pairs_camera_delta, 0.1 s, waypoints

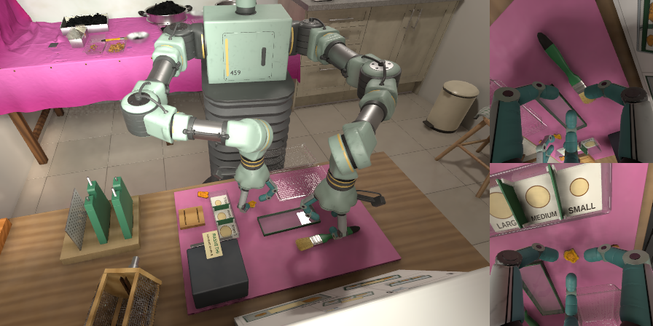R 18 110 861, 0 74 67, 44 -61 66, 42, tips 0 -29 133, 25 14 133, -25 14 133. L 207 148 744, 1 73 69, 21 67 -71, 42, tips 0 29 133, 24 -15 132, -25 -15 132. Base. Camera 688, 1 -74 -67

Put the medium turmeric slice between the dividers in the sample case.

R: position x=+1 y=+15 z=+13 rotation rx=-0.3 ry=-0.4 rz=+0.4 grip=+1 thumb thumb_x=+0 thumb_y=+1 thumb_z=+1 index index_x=+0 index_y=+0 index_z=+0 middle middle_x=+0 middle_y=+0 middle_z=+0 | L: position x=+0 y=-1 z=+0 grip=-1 thumb thumb_x=+0 thumb_y=-1 thumb_z=+0 index index_x=+0 index_y=+1 index_z=-1 middle middle_x=+0 middle_y=+0 middle_z=+0 | base forward=+0 left=+0 turn_left=+0.0
